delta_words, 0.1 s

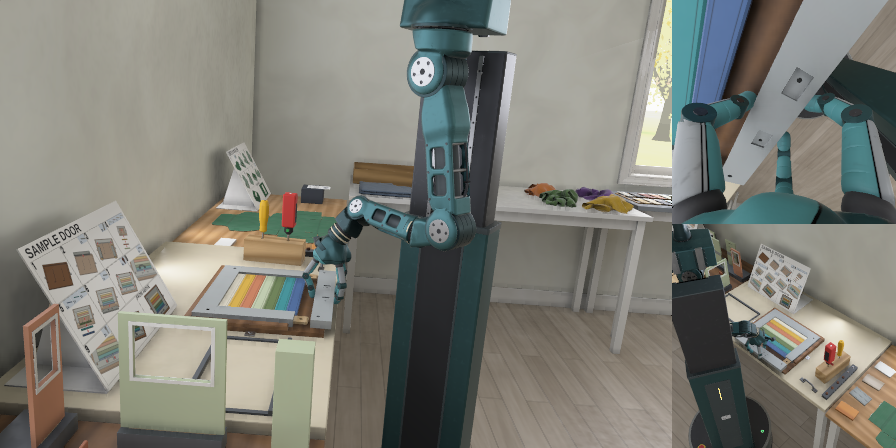R 20 546 1437, 0 100 1, 100 0 -4, 59, tips 0 -44 153, 30 17 152, -31 18 152. Base. Camera 1379, 2 24 97, 100 -7 0

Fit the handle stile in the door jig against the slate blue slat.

R left 6 down 2 tipaway 0 close 15t500512498i496492498m502493499 B500500500
